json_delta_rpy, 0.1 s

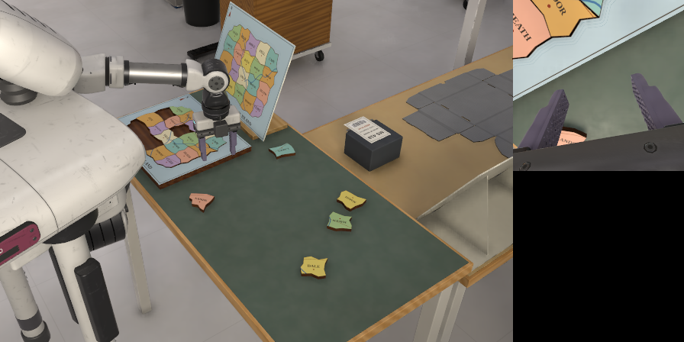R 688 115 62, 0 0 -100, 87 -49 0, 67. Base. Camera -172 -760 973, 59 51 -62, 65 -76 -1

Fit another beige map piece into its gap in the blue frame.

{"arm": {"position": {"x": -7.7, "y": -26.9, "z": -0.2}, "rotation": {"roll": 0.1, "pitch": -0.1, "yaw": -6.3}}}
